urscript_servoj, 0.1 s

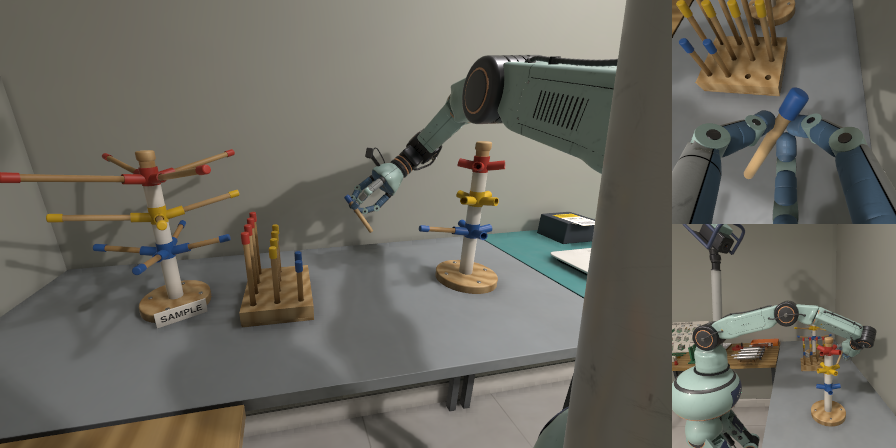R joints 5 63 45 52 86 7, 635 144 179, -13 79 -59, 85 -21 -48, 10, tips 0 -17 149, 9 6 148, -8 7 147. Torso joints 285. Base. Camera -135 334 401, 93 -16 -33, -18 -98 -2
servoj([0.0805, 1.0992, 0.7888, 0.9098, 1.4988, 0.1288])
rq_move(238)
set_thumb([0.000, -0.017, 0.149])
set_index([0.009, 0.006, 0.148])
set_middle([-0.008, 0.007, 0.147])
set_torso([0.285])
set_base([0.000, 0.000, 0.0000])

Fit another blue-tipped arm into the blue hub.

servoj([0.1358, 1.0867, 0.7023, 0.7520, 1.5170, 0.3643])
rq_move(255)
set_thumb([0.000, -0.010, 0.146])
set_index([0.008, 0.001, 0.146])
set_middle([-0.008, 0.005, 0.146])
